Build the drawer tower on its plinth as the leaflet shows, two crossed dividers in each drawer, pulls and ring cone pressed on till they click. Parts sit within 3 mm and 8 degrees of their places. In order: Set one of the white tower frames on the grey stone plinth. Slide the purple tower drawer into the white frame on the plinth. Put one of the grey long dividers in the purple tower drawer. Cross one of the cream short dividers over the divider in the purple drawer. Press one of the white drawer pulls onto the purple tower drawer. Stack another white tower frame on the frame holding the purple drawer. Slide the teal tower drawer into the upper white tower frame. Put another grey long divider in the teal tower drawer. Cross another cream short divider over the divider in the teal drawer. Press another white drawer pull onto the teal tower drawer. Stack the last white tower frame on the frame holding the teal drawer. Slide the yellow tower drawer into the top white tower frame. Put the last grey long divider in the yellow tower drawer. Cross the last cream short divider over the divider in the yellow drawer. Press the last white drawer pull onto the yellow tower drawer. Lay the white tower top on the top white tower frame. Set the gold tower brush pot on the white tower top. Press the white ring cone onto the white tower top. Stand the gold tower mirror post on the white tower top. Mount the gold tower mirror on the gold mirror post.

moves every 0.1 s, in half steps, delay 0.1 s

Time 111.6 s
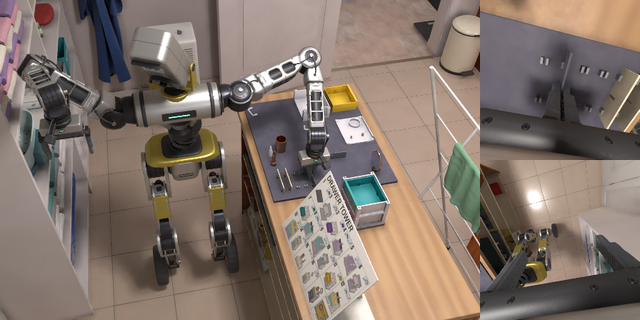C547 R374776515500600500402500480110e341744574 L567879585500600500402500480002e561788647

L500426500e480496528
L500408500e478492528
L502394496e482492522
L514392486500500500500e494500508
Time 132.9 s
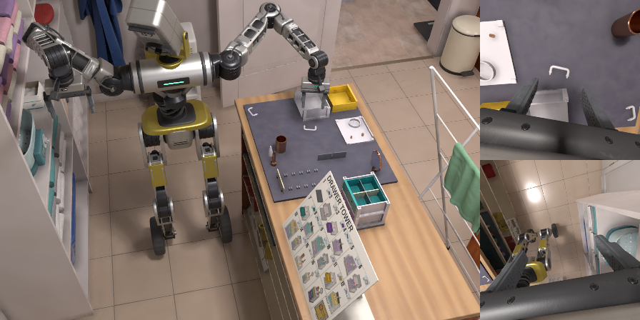C547 R366776560500600500402500479110e332744619 L573854657499599490400500509068e528782716

L498576494
L498594492
L498596494
L498586494e530528482
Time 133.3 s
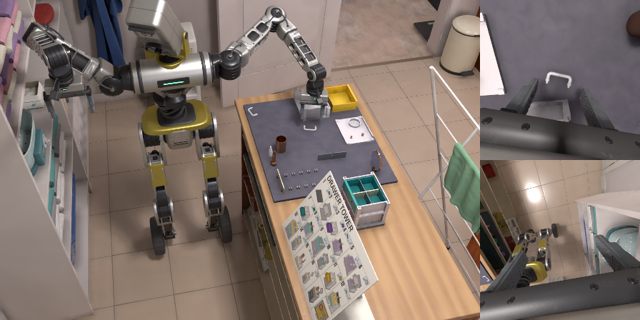C547 R366776560500600500402500479110e332744619 L573871656499599490400500509068e533785714

L500562498
L500540500
L500520500
hold
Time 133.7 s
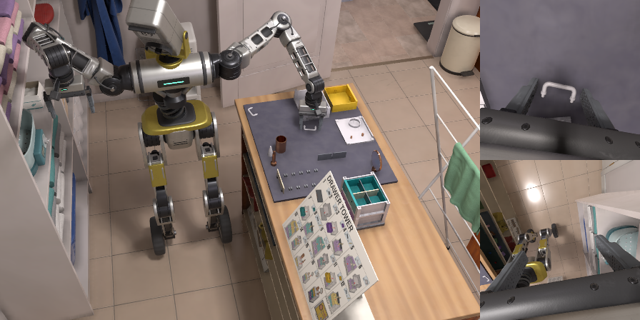C547 R366776560500600500402500479110e332744619 L573883655499599490400500509068e538790711

hold
L500498500500502500460
L500498500500502500460
L500500500500500500460
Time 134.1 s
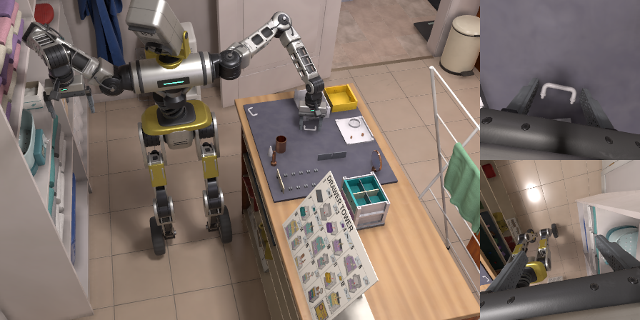C547 R366776560500600500402500479110e332744619 L573884655499599489401500510054e538790710

L500500500500500500490
L500500500500500500490
L500500500500500500490
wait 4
L500480500
L500458498
L500436492500506500500
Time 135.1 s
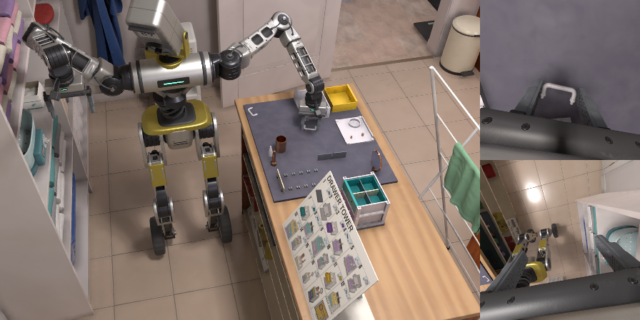C547 R366776560500600500402500479110e332744619 L573882655499599489401500510053e538789711

L502422480500514500500e486490510
L504416466500524502500
L506418452498532502500
L506420446498536502500
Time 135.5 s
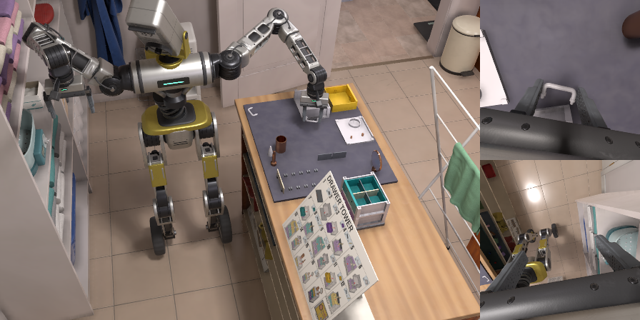C547 R366776560500600500402500479110e332744619 L573867651498599489402500520053e535787712

L504420446498538500500
L504422448498536500500
L504430452498532502500
L504448462498524502500
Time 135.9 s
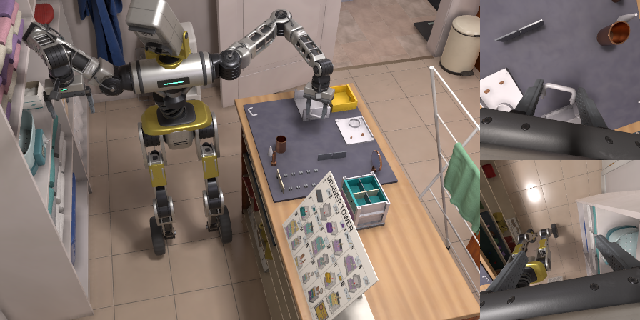C547 R366776560500600500402500479110e332744619 L574849640495599489411500545053e540786707

L504466474498516502500
L502482488498508500500
hold
hold
